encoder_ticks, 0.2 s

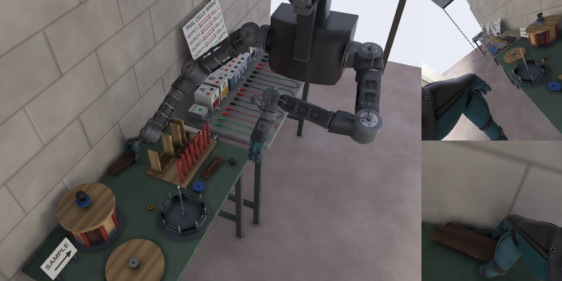R joints 35 51 -53 47 23 -59 130, 517 -701 22, 32 -13 -94, -32 -95 2, 43, tips 15 7 124, 16 86 125, 6 44 74, -10 40 66. L joints 75 18 -85 114 40 -97 90, 458 -46 300, 0 0 -100, -100 0 0, 96, tips 15 12 123, 21 -106 124, 4 -106 125, -13 -107 122. Torso joints 473. Base. Camera 1462 336 1434, -61 -36 -71, -46 89 -6
2443,2629,1444,2580,2313,1377,3530,43,15,7,124,16,86,125,6,44,74,-10,40,66,2899,2256,1083,3340,2499,942,3067,96,15,12,123,21,-106,124,4,-106,125,-13,-107,122,473,0,0,2048

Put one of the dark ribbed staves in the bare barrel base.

2442,2629,1444,2580,2313,1377,3530,33,15,13,124,16,79,125,6,44,74,-10,40,66,2899,2255,1083,3340,2499,942,3067,96,15,12,123,21,-106,124,4,-106,125,-13,-107,122,473,0,0,2048
